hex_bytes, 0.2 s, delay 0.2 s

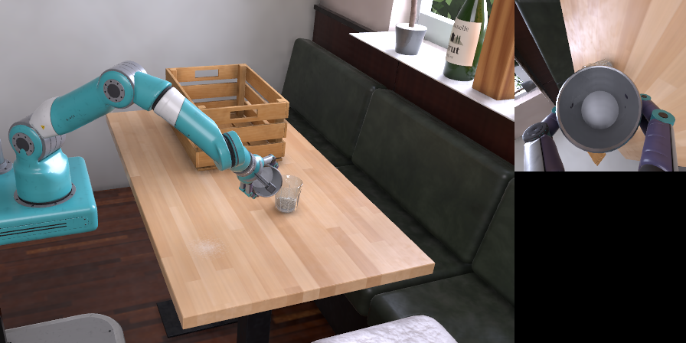R 57 679 1227, 40 65 65, -59 72 -36, 68, tips 0 -43 122, 10 39 123, -10 40 123. Camera 1600, 3 47 88, 100 -6 0

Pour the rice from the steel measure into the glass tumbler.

8839D56966FB94A5FD7F5800800800800800800800800800
